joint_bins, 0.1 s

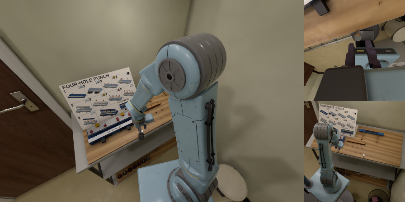R joints -26 15 4 135 -11 35 11, 351 169 90, -1 0 -100, 21 -98 0, 24. Torso joints 472. Head -12 45. Camera 20 168 642, 69 -14 -71, -20 -98 0

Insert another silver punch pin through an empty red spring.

127 132 128 129 129 122 131 86 128 128 128
